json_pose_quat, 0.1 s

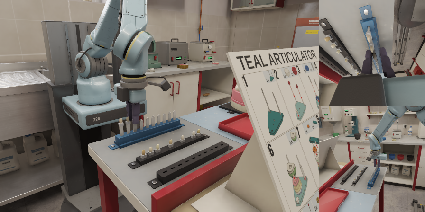R 533 -70 68, -1 0 -100, -100 1 1, 17. Base. Camera 997 -347 283, -75 58 -32, 61 79 1
{"arm": {"position": [0.533, -0.070, 0.068], "rotation": [0.004, 0.705, -0.709, -0.002], "gripper": 0.017}, "base": [0.000, 0.000, 0.000]}

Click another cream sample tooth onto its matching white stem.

{"arm": {"position": [0.536, -0.069, 0.087]}}
